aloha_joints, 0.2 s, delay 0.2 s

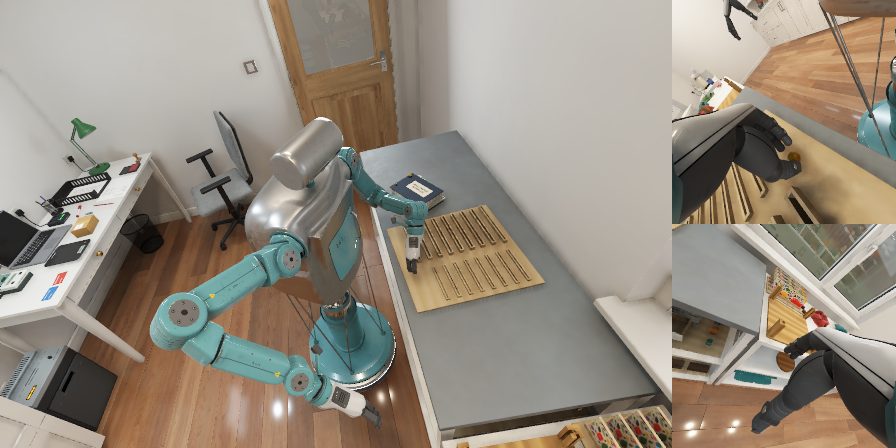R joints 29 121 -63 130 44 -14 60, 323 -467 163, 0 0 -100, 100 0 0, 96, tips 15 -12 123, 21 106 124, 4 106 125. L joints 10 28 -24 123 53 -83 -39, 330 116 40, 0 0 -100, -18 98 0, 26, tips 15 -26 125, 21 -67 126, 4 -68 126. Torso joints 328. Base. Camera 549 -661 1076, -40 61 -68, 91 37 -20
[0.174, 0.491, -0.426, 2.143, 0.933, -1.445, -0.684, 0.27, 0.015, -0.026, 0.125, 0.021, -0.067, 0.126, 0.004, -0.068, 0.126, 0.513, 2.106, -1.096, 2.272, 0.770, -0.241, 1.054, 1.00, 0.015, -0.012, 0.123, 0.021, 0.106, 0.124, 0.004, 0.106, 0.125, 0.328, 0.000, 0.000, 0.000]

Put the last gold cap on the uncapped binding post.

[0.177, 0.489, -0.428, 2.132, 0.932, -1.441, -0.690, 0.26, 0.015, -0.029, 0.125, 0.021, -0.064, 0.126, 0.004, -0.065, 0.126, 0.513, 2.105, -1.096, 2.272, 0.770, -0.242, 1.054, 1.00, 0.015, -0.012, 0.123, 0.021, 0.106, 0.124, 0.004, 0.106, 0.125, 0.328, 0.000, 0.000, 0.000]
